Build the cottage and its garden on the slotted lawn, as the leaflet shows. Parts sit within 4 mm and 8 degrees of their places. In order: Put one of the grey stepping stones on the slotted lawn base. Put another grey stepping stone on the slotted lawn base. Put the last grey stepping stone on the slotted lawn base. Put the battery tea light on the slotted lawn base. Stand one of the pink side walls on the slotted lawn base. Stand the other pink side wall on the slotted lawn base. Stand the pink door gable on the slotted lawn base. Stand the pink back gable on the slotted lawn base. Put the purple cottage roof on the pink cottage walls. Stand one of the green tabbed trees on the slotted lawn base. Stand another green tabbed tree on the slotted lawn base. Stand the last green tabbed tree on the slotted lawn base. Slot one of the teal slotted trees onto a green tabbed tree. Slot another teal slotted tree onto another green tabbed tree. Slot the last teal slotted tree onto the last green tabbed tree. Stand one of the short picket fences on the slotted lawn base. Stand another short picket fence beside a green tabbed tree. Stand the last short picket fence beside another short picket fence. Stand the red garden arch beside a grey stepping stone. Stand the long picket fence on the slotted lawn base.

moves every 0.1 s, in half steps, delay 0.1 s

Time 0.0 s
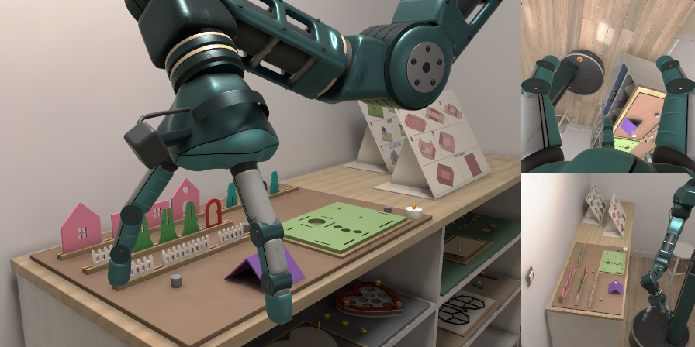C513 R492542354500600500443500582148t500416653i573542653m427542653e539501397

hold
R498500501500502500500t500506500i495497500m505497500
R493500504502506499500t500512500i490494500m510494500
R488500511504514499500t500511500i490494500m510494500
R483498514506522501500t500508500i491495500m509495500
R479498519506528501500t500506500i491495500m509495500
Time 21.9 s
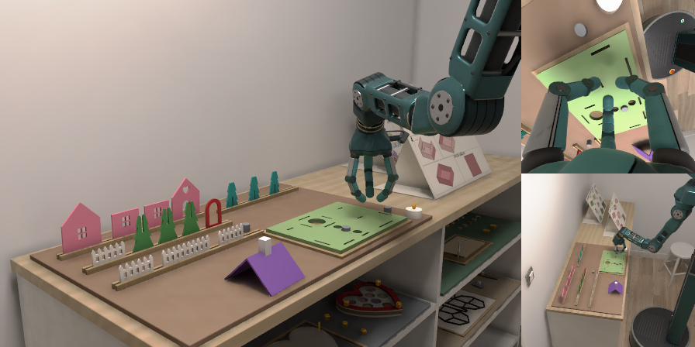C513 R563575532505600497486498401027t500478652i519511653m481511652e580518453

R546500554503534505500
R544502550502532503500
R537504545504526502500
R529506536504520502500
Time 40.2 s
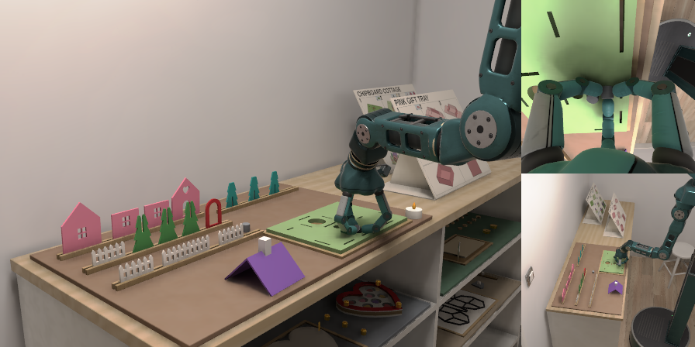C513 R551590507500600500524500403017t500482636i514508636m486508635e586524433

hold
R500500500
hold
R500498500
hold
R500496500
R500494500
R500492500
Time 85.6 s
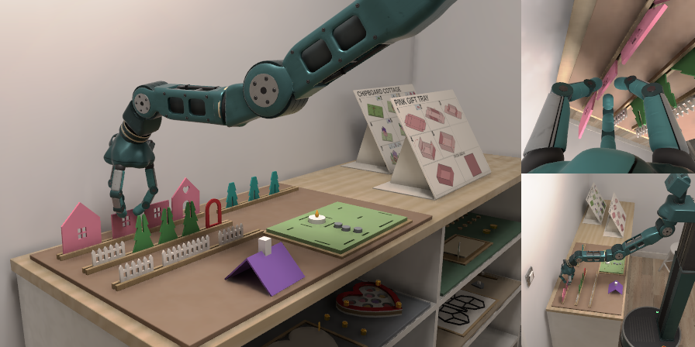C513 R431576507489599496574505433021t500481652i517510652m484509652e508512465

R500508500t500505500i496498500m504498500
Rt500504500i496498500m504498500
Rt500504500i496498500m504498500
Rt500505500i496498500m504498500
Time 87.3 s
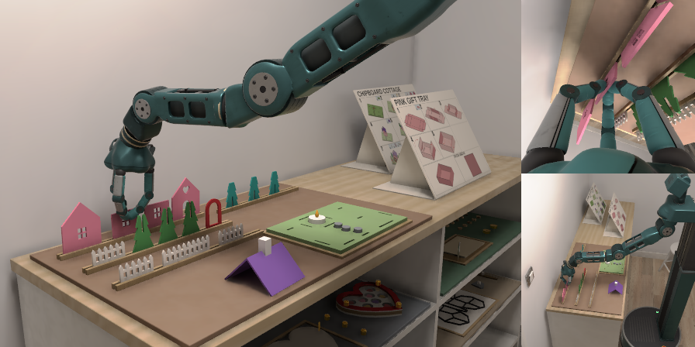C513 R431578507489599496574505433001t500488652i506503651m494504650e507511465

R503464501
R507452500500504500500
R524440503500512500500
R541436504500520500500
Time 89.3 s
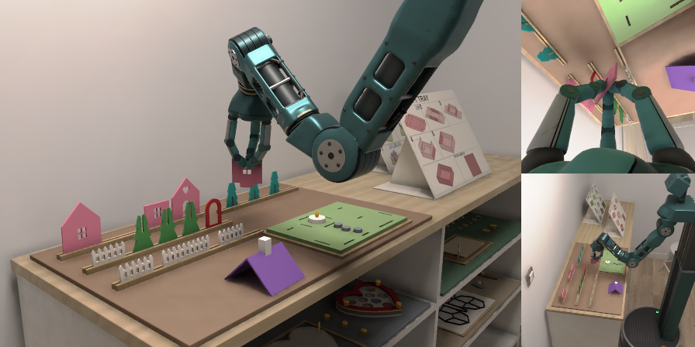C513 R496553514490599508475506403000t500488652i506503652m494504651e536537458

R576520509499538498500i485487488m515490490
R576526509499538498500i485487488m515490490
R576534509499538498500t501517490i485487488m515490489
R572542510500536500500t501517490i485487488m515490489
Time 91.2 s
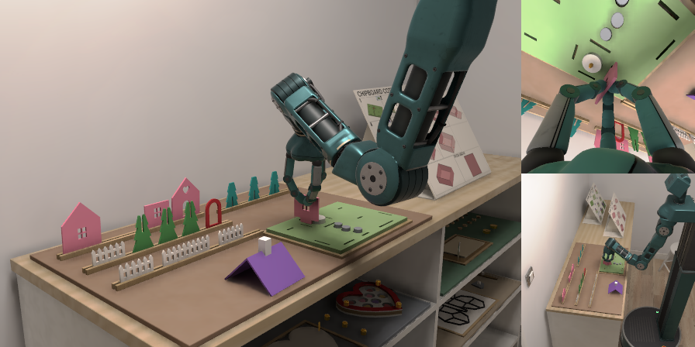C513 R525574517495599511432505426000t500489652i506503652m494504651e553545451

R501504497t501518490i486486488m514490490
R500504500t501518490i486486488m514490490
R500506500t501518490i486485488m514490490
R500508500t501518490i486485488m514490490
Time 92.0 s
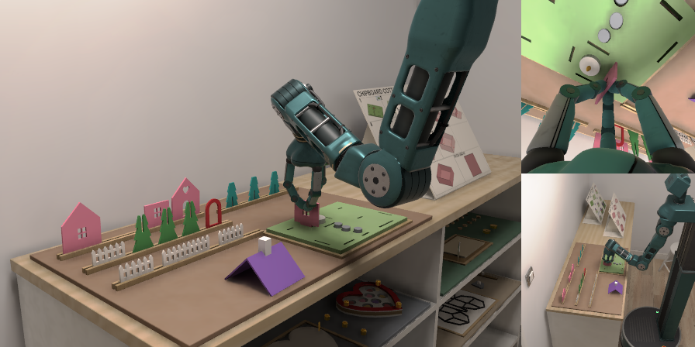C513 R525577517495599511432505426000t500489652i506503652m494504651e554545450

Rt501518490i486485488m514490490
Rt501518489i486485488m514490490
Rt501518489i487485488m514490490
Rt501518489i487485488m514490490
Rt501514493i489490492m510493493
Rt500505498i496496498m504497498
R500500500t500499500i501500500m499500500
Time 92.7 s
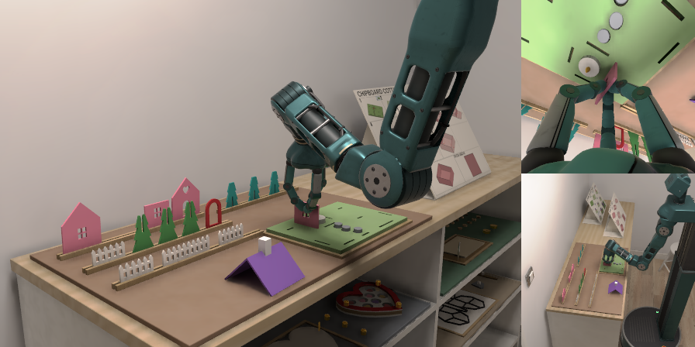C513 R525577517495599511432505426001t500489652i506504652m494504651e554546449

Rt500499500
Rt500499499i501501499m499501499
Rt500499499i502501500m498501500
Rt500495499i507504500m494503500
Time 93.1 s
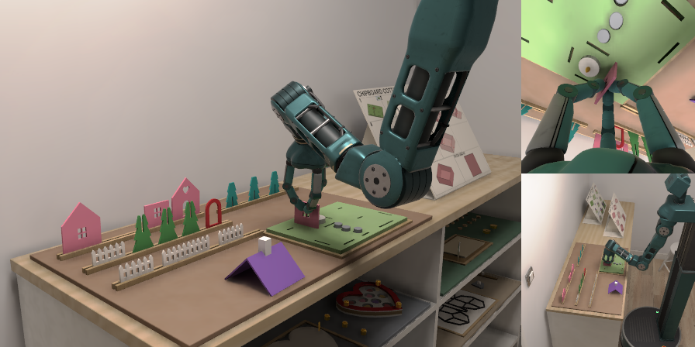C513 R525577517496599511432505426005t500485653i508504652m492505651e554546449

Rt500494500i509505500m493504501
Rt500496500i507504500
Rt500500501i503502501
R500498500m498501501
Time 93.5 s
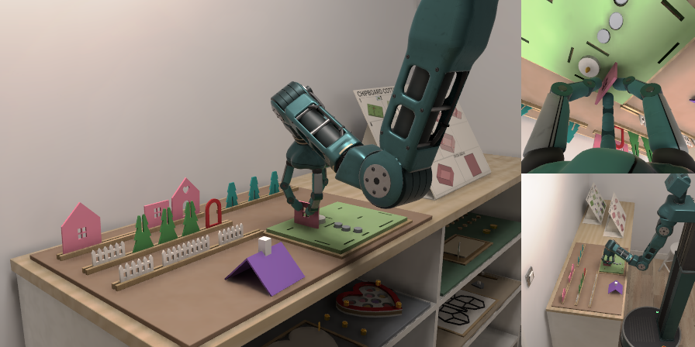C513 R525578516496599511432505426020t500480652i516509652m486508651e554546449

R500490500t500501500
R497478499500498500500
R486468500501492497500
R469462501499484496500
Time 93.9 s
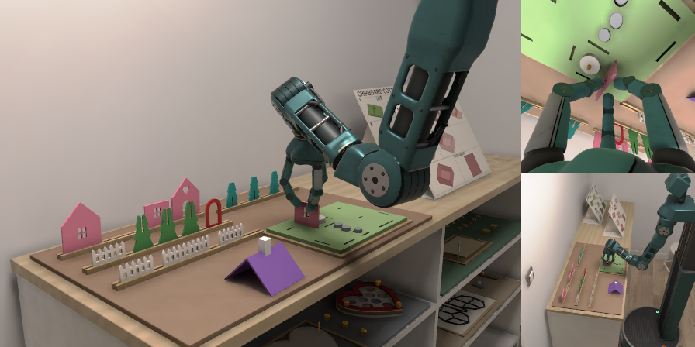C513 R524574516496599511433505426020t500481652i516509653m484509652e553545450

R453464502499474496500
R443468502500468493500t500498500i502501500m498501500
R436474502502466492500
R435480503502464492500t500499500
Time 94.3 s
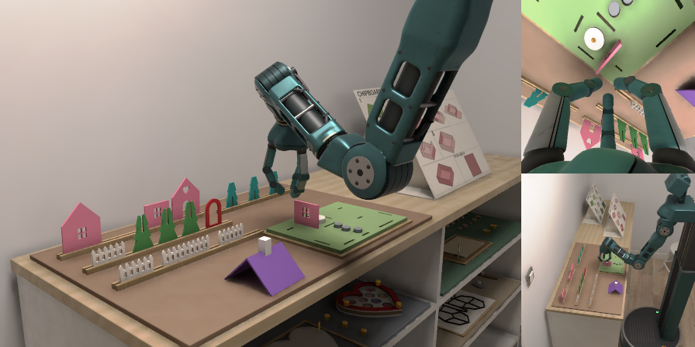C513 R514567517498599510449508414022t500480652i517510653m484509652e547543453

R435486503500464493500
R435488503500464493500
R433490504500464493500
R432492503501462494500
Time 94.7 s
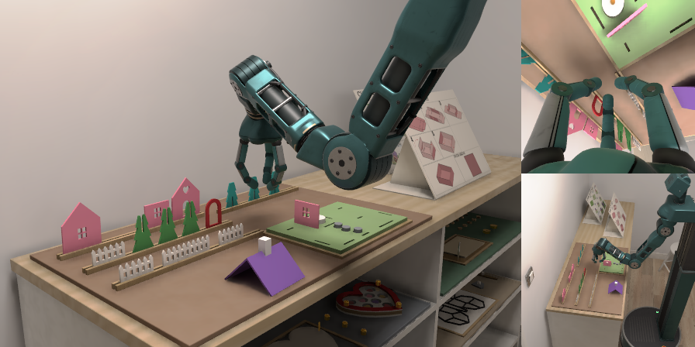C513 R500564518502599510475511404024t500480652i518510653m483510652e540540456

R433494501501464494500
R435496503500464493500
R435496503502464492500
R435496503503464493500
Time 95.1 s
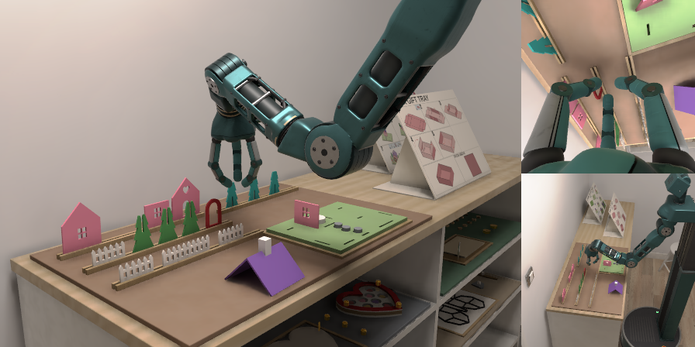C513 R486563519505599511502511401024t500480652i518510653m483510652e532536458

R433498501501462494500
R435500503500464493500
R433502501500464493500
R433504501500464493500
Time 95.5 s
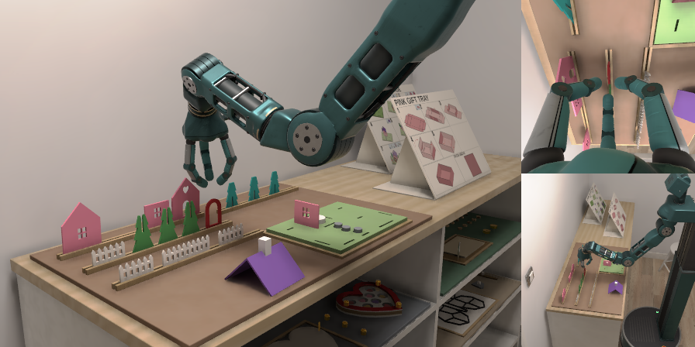C513 R472563519508599513529511405024t500480652i518510653m483510652e525531460

R435506503501464494500
R435506503501464494500
R436508502500464493500
R436510502500464493500
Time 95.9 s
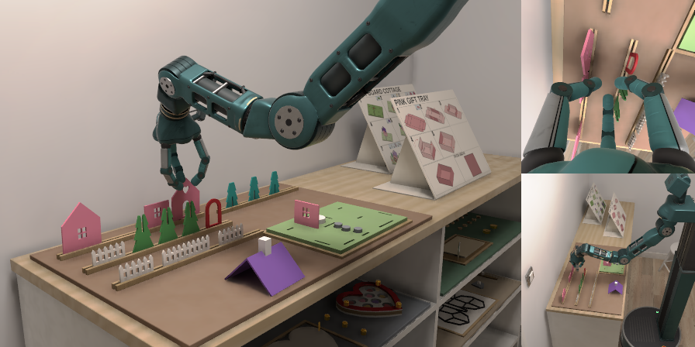C513 R458564520509598516554508416024t500480652i518510653m483510652e518524462

R441512501501466494500
R451516502502472496500
R465520502501480497500
R479520502500488500500
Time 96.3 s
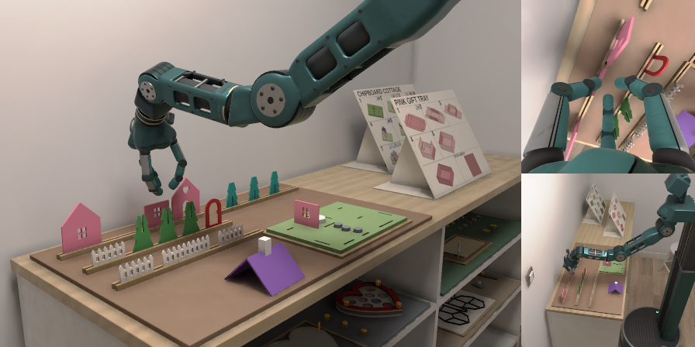C513 R446567521511598518572505431024t500480652i518510653m483510652e511516464

R491518501
R497514499
R500508500500500500500
hold
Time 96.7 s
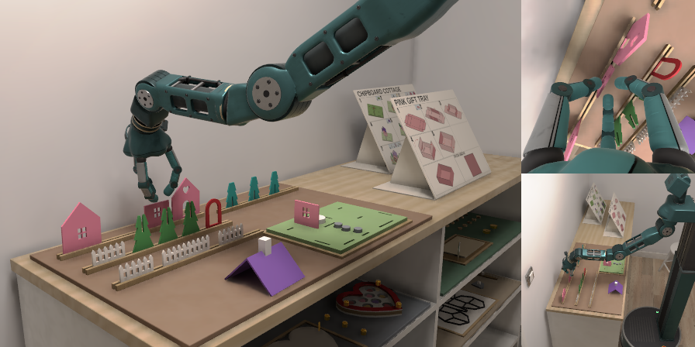C513 R444571521510598519574505433024t500480652i518510653m483510652e509513465

hold
R500508500
R501516497
R501526497
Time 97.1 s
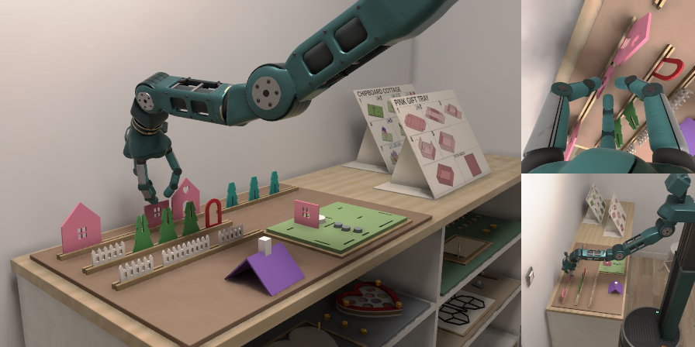C513 R444572521510598519574505433024t500480652i518510653m483510652e509513465

R499530498t500503500i497498500m502499500
R500526500t500505500i495497500m504498500
R500516500t500505500
R500508500t500505500i495497500m504498500
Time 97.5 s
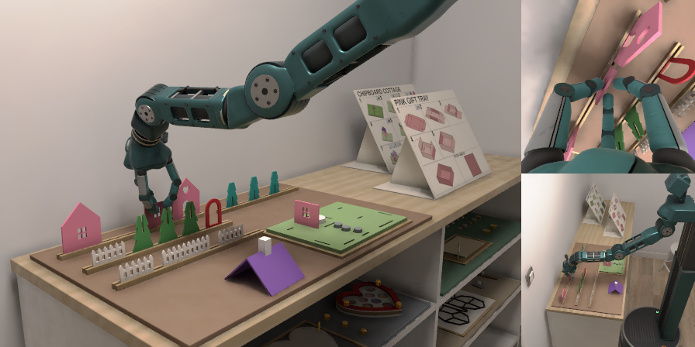C513 R444577521510598519574505433019t500482652i516509653m484509652e508512465

Rt500505500i495497500m504498500
Rt500505500i495497500m504498500
Rt500505500i495497499m504498500
Rt500500499i499499499m505497500
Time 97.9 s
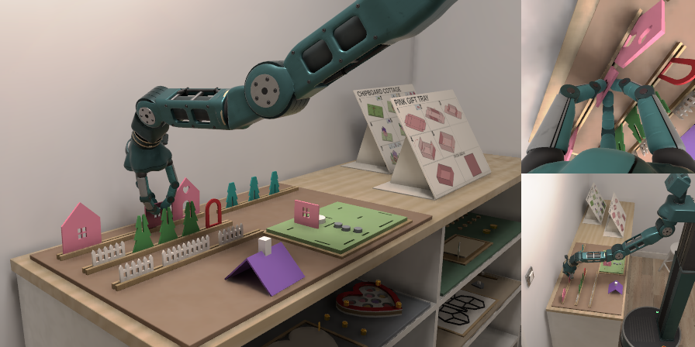C513 R444578521510598519574505433008t500488653i510506654m489507653e508512465

Rt500499499
Rm506497499
Rt500505498i495497497m504497497
Rt500512495i487493493m511494493
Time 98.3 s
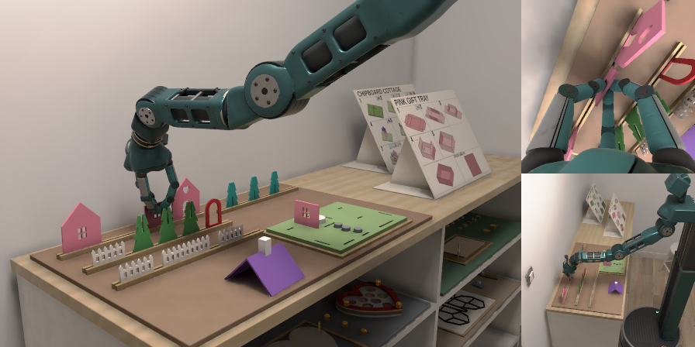C513 R444578521510598519574505433006t500486653i510506653m492504653e508512465

Rt500518491i482489488m517490488
Rt500518491i482489488m518489487
Rt500517490
Rt500517491
Ri484490489m517489488
Ri482490488m518489487
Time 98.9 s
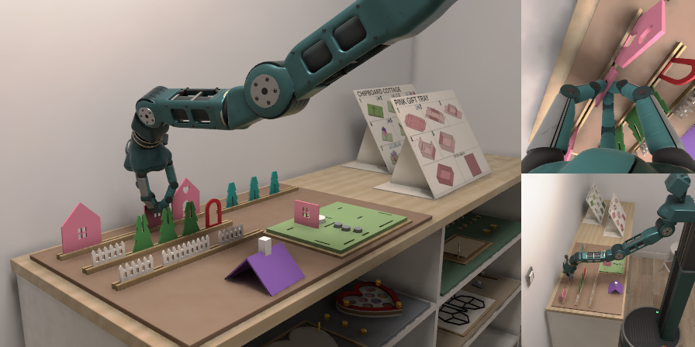C513 R444578521510598519574505433001t500489652i506504651m494504652e508512465

R500498500
R500488500
R500474500
R500452500
R503436501
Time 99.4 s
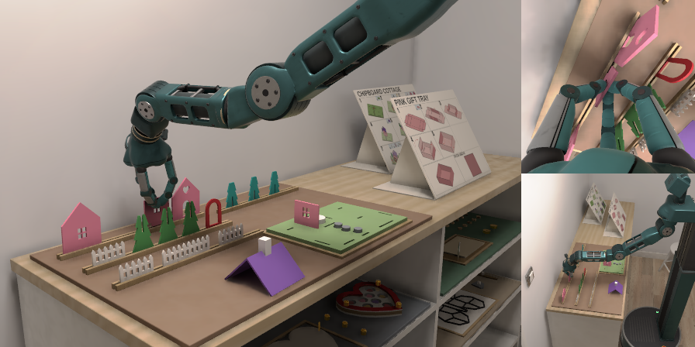C513 R444576521510598519574505433001t500489653i506504651m494504652e508513465

R507438500500502500500
R516450502500506500500
R532466505500516500500
R549478508499526498500
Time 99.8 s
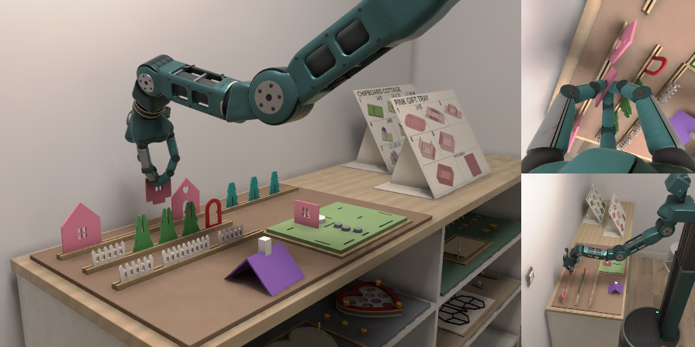C513 R446562521510598519572506431001t500489653i506504651m494504652e510515465

R567488510499532498500
R575488512500536500500
R580494511500540500500
R580496511499540498500
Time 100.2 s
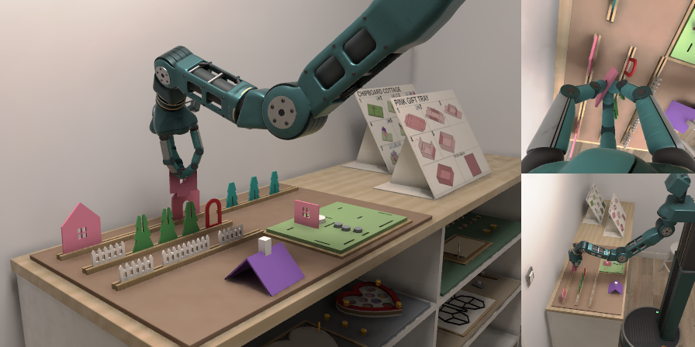C513 R459560522513598516556506418001t500489653i506504651m494504652e515521464

R582498510499540498500
R580498511501540497500
R580502511501540497500
R580502511500540500500
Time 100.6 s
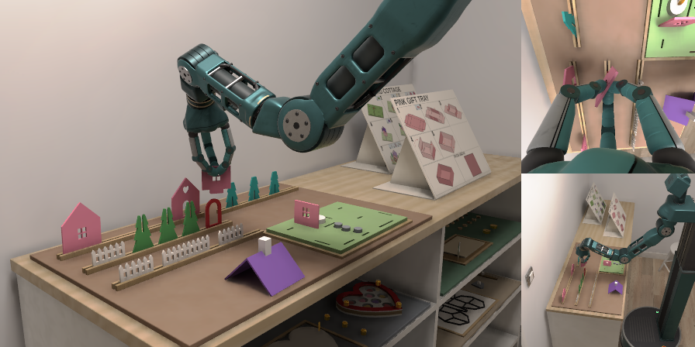C513 R478559525518598510526505404001t500489653i506504651m494504652e522526465

R580502511500538500500
R582504510499538498500
R580506511499540498500
R580508511500540500500
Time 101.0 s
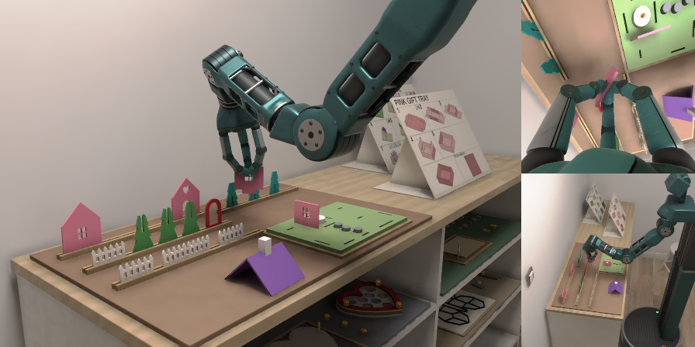C513 R496560526520598505497505400001t500489653i506504651m494504652e528530466

R580510511502540499500
R580510511499538498500
R580512511499538498500
R583514512499540498500
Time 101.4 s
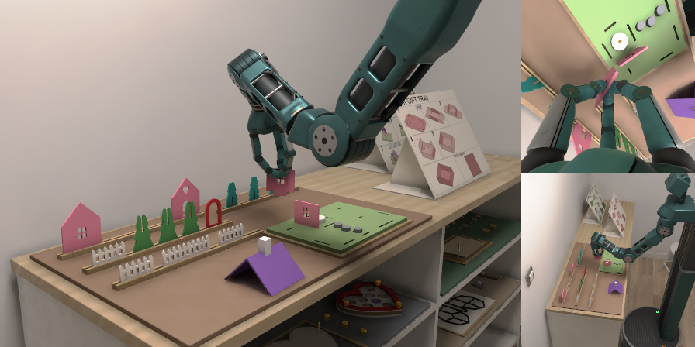C513 R513562529520598498469505405001t500489653i506504651m494504652e535533467

R580518511500540500500
R577522511500538500500
R569526509499532498500
R556528508501526497500
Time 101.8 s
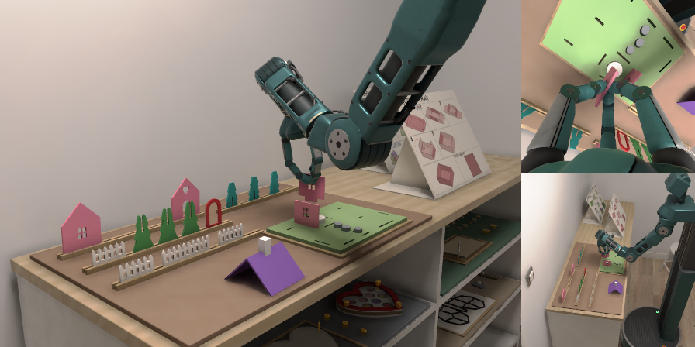C513 R530566530519598493443505418001t500489653i506504651m494504652e542535469

R537530504502518499500
R520530501500510500500
R508522502
R501512502
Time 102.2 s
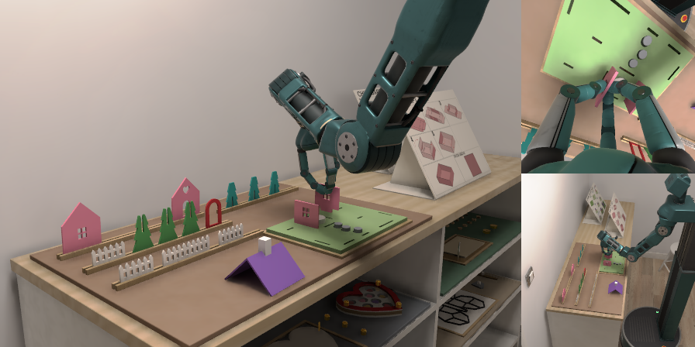C513 R537572531518598491434505425001t500489653i506504651m494504652e546536469

R499506498
R499504498
hold
hold
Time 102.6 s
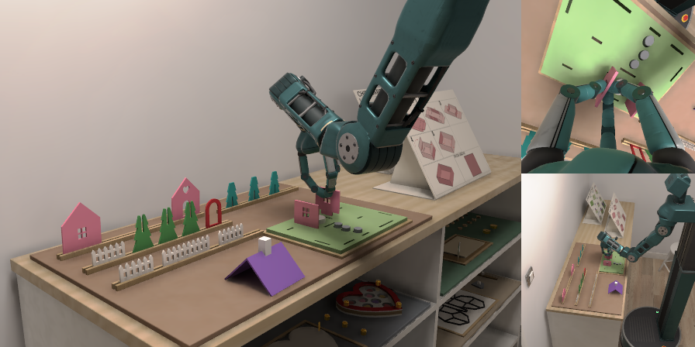C513 R537574531518598490434505425001t500489653i506504651m494504652e547537469

hold
R500500500
R501502497
R501504497
R501504497
R500506500
R500508500
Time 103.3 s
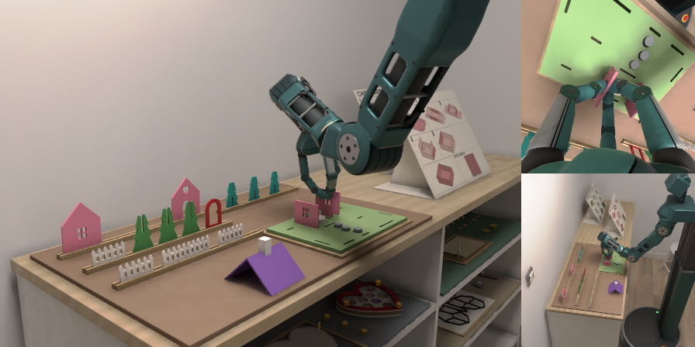C513 R537574531518598490434505425001t500489653i506504651m494504652e547537468

R500510500
R500510500
R500510500
R500510500
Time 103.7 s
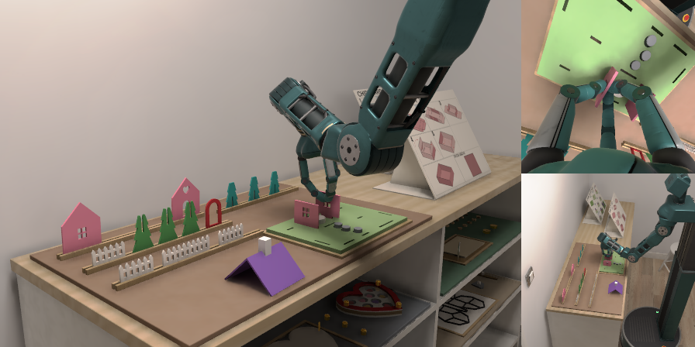C513 R537576531518598491434505425000t500489653i506504651m494504652e547537468

R500508500
hold
hold
Rt500513493i487492491m514492490
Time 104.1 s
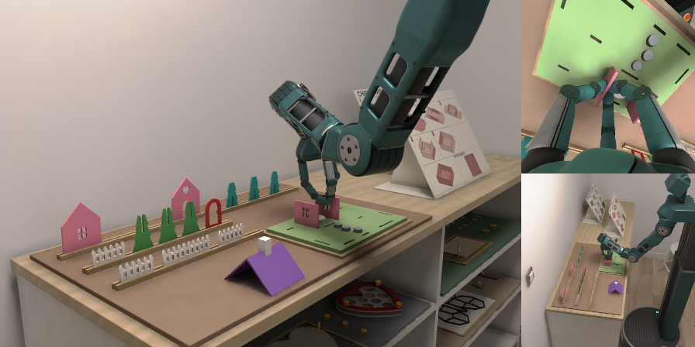C513 R537578531518598491434505425000t500489653i506503651m494504652e547537468

R502500499t500504498i495497497m505497497
Rt500499500i501500500m499500500
Rt500499500
Rt500499500i502501500m499501500
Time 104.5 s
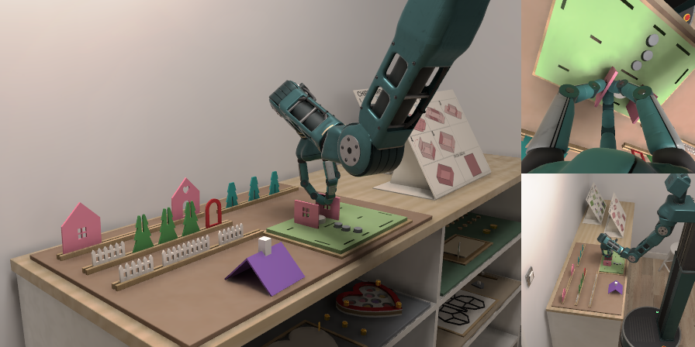C513 R537577531518598491434505425004t500486653i507504651m493504652e547537468

Rt500498500i502501500m498501500
R500500500t500495499i506504500m493504500
Rt500494499i508504501m492505500
Rt500497500
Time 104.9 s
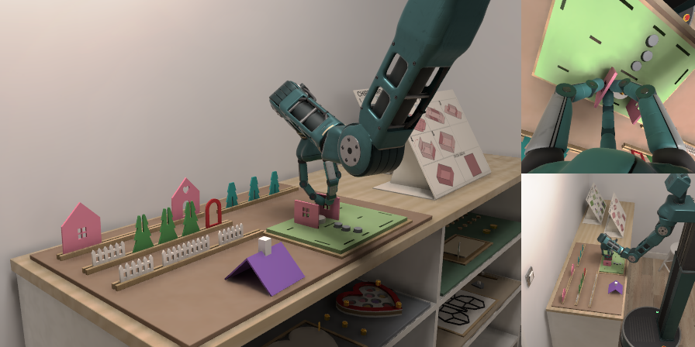C513 R537578531518598490434505425012t500482653i511506651m489507652e547537468

Rt500501500
Rt500501500
R500492500
R500480500
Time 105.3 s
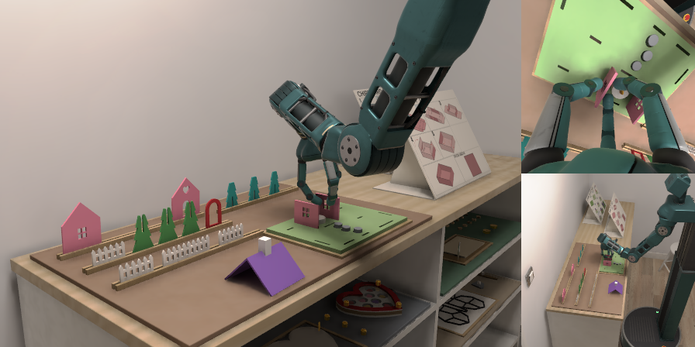C513 R537577531518598490434505425020t500481652i516509652m484509652e547537468

R491470501500498500500
R478466500501496502500
R458464502502492503500
R435466503502488506500
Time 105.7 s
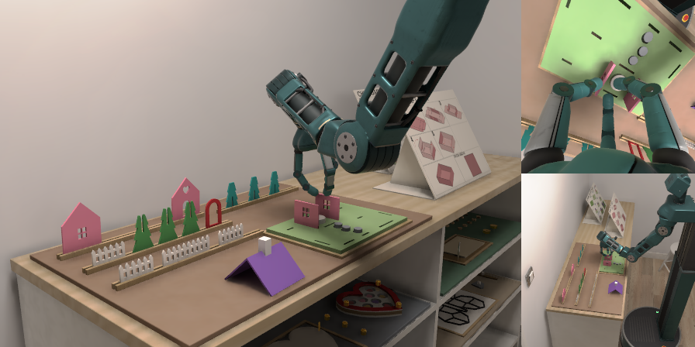C513 R534571531517598492435505424021t500481652i516509652m484509652e546536469

R412466506504484509500t500498500i502501500m499501500
R400468505504482509500
R395470506505480511500t500499500
R395474506505480511500
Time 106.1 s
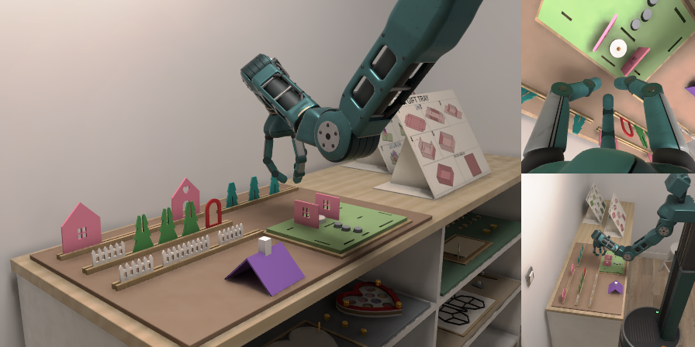C513 R515564532512599496445504417023t500480652i517510652m483510652e538532471

R394476504505480511500
R392478505505480511500
R392480505505480511500
R394482507505480511500
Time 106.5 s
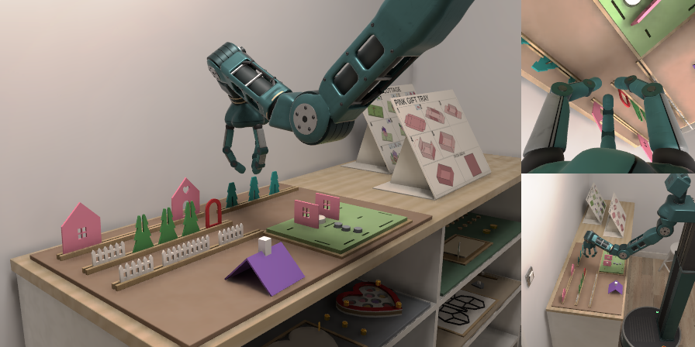C513 R492559534505600501458503409024t500480652i518510652m483510652e527525473

R394484507506480513500
R394488507506480513500
R402494505505482511500
R416500504504484509500
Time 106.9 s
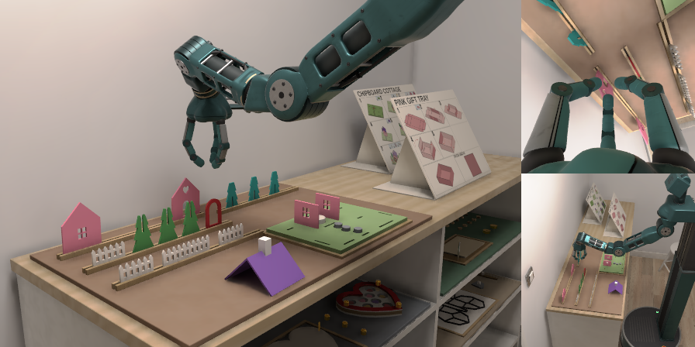C513 R469556536497600505471504404024t500480652i518510652m483510652e517515475

R440508504504488507500
R463514503503492505500
R482518502
R494514502
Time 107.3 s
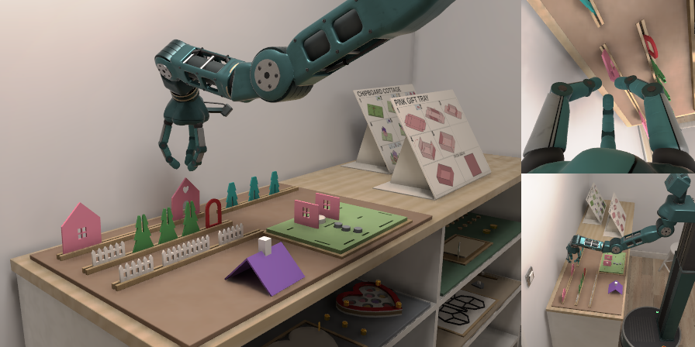C513 R457558537493600507479505402024t500480652i518510652m483510652e510507475

R500508500
R501504502
R500502500
hold
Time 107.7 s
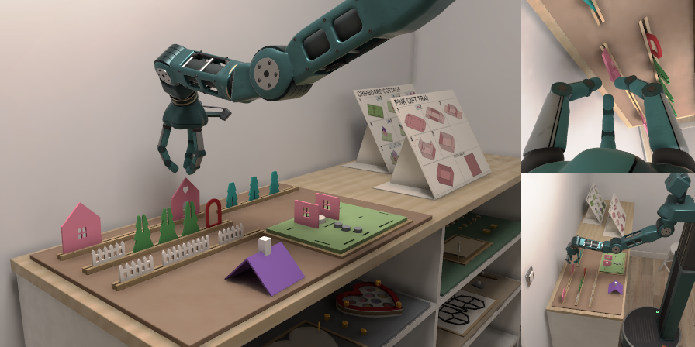C513 R457560537492599507479505402024t500480652i518510652m483510652e510506475

hold
R502506499
R502514499
R502522499500498500500
R500526500
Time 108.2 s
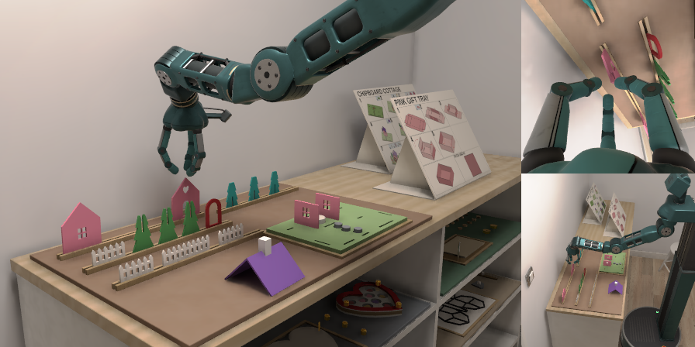C513 R457561537492599507479505402024t500480652i518510652m483510652e510506475

R500528500
R500526500t500503500i498499500m502499500
R500520500t500505500i496498500m504498500
R500512500t500505500i496498500
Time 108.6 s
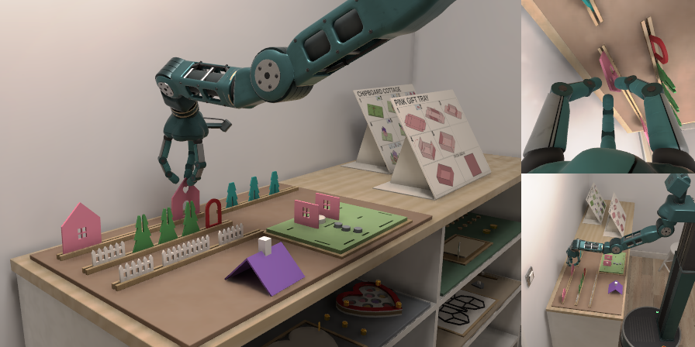C513 R457567537492599507480505402023t500480652i517510652m483510652e510507475

R500504500t500505500i496497500m504498500
Rt500505500i496497500m504498500
Rt500505500i496497500m504498500
Rt500505500i495497500m504498500
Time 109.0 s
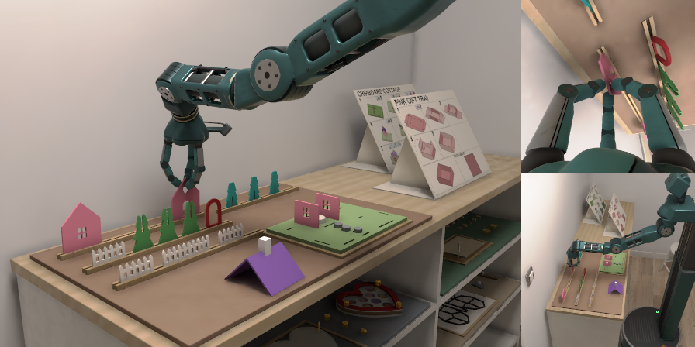C513 R457569537492599507480505402013t500486652i513508653m487508652e510507475

Rt500500499i499500500m504498500
Rt500499500m505497500
R500502500m505497500
Ri498499499
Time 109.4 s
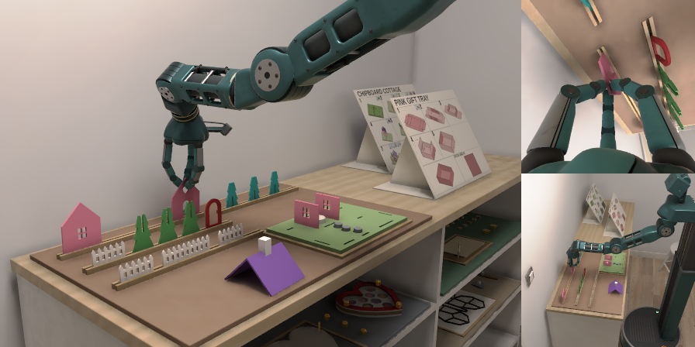C513 R457568537492599507480505402007t500489653i511507653m490506653e510507475

Rt500506497i490494495m508495495
Rt500512494i482490490m515491489
Rt500515491i478487485m519489484
hold
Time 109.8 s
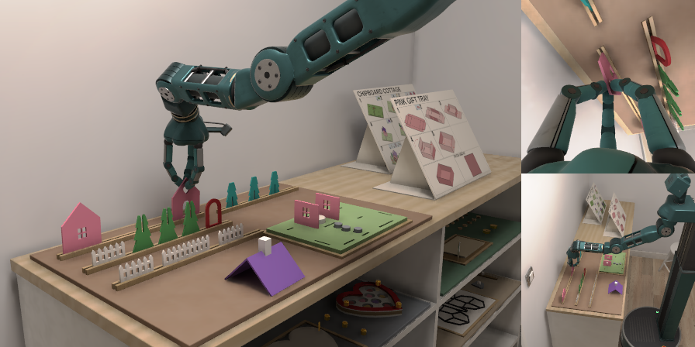C513 R457569536492599507480505402003t500491652i511506653m494504653e510507475

Rt500512493m518490486
hold
hold
R500490500
R500476500
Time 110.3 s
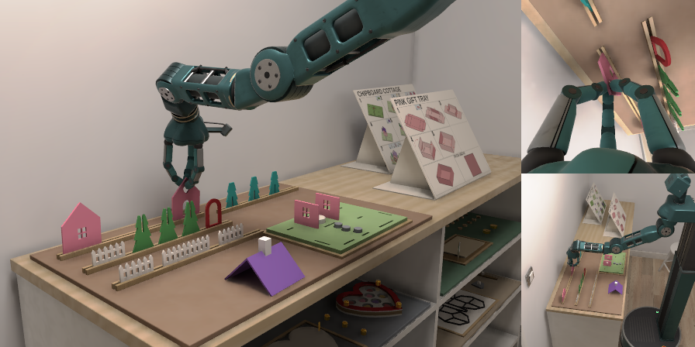C513 R457569536492599507480505402000t500493651i510506652m494503651e510506475

R506460498
R517446496
R545438491499500498500
R570438486497500495500
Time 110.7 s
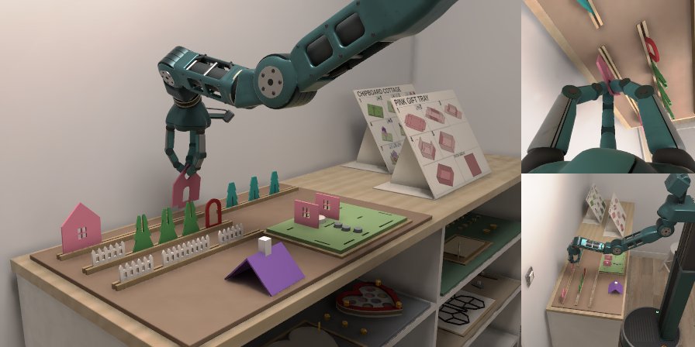C513 R460559536492599507480505402000t500493650i510506652m494503651e512509474

R591448482
R600460481495500496500
R606472479494500494500
R606478479496500493500
